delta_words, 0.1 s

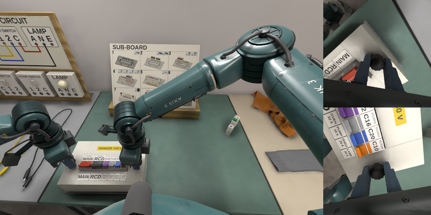R -79 453 229, 0 100 0, 7 0 100, 25. L -298 452 230, 0 100 0, -61 0 79, 25. Base. Head -7 43. Camera 539, 0 68 73, 100 0 0

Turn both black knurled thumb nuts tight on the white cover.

R right 1 cw 29 close 25 L left 2 near 1 cw 29 close 25 B500500500 E500500
